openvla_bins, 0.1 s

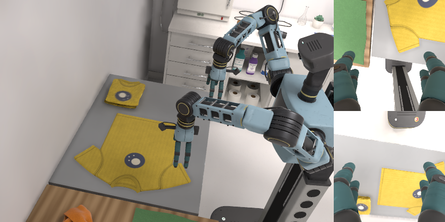R 207 -89 1517, -10 76 64, -1 64 -77, 112, tips 19 -66 131, 19 66 131, -19 66 131, -19 -66 131. L 50 146 1249, -10 76 64, 1 -64 77, 112, tips 19 66 131, 19 -66 131, -19 -66 131, -19 66 131. Base. Camera 1152, 10 -76 -64

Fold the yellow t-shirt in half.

127 128 128 128 128 128 255 128 128 128 128 128 128 128 128 128 128 128 128 127 128 128 128 128 128 255 128 128 128 128 128 128 128 128 128 128 128 128 143 130 124
